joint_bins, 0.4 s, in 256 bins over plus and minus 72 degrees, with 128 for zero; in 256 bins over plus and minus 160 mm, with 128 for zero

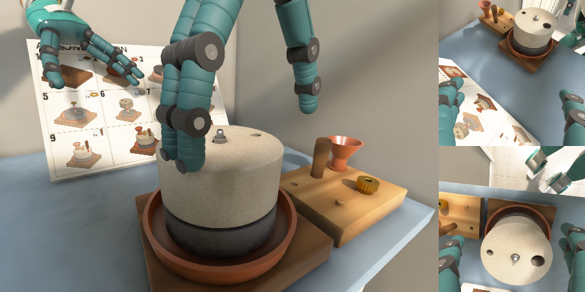R joints 117 38 -74 116 101 -93 -33, 350 0 971, 3 -9 -100, -72 69 -9, 126, tips 0 -75 146, 12 74 146, -12 74 146. L joints 70 64 -21 75 -67 105 -165, 519 267 994, -17 -65 -74, -97 26 -1, 126, tips 0 76 146, 12 -74 147, -12 -75 146. Torso joints 432. Base. Head 8 22. Camera 195 13 1005, 92 13 -37, 14 -99 0

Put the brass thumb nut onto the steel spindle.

129 128 128 129 128 128 130 255 128 128 128 128 128 128 128 128 128 127 129 129 131 129 127 129 254 128 128 128 128 128 128 128 128 128 128 120 130 126 128 128
